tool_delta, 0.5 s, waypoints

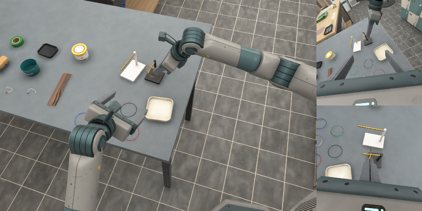R -44 828 658, -49 84 22, 45 4 89, 1. L -132 718 437, 24 60 76, 86 23 -46, 111. Camera 916, -4 86 51, 100 5 0

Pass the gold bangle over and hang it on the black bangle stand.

R497502504500500500499 L500500500500500501500
